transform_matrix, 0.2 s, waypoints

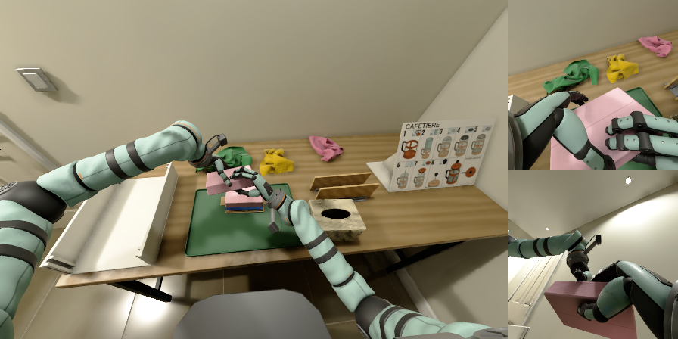R 429 27 1047, 29 93 -20, 42 7 91, 29, tips 12 18 104, 18 59 106, 3 60 105. L 462 46 1034, -31 -53 -79, -89 -14 44, 81, tips 13 30 90, 18 -104 95, 4 -104 96. Base. Head -4 43. Camera 106 -5 1444, 69 -5 -73, -7 -100 0
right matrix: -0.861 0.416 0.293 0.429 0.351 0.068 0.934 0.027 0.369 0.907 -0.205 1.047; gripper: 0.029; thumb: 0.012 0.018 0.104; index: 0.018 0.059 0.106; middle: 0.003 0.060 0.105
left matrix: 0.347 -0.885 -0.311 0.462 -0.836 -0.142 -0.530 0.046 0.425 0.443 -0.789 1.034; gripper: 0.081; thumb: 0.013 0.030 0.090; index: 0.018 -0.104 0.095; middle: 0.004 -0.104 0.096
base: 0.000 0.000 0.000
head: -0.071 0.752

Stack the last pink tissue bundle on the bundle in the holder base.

right matrix: -0.861 0.416 0.293 0.429 0.351 0.068 0.934 0.027 0.368 0.907 -0.205 1.048; gripper: 0.014; thumb: 0.014 0.029 0.102; index: 0.018 0.052 0.104; middle: 0.003 0.057 0.104
left matrix: 0.346 -0.885 -0.310 0.461 -0.836 -0.142 -0.530 0.045 0.425 0.443 -0.789 1.033
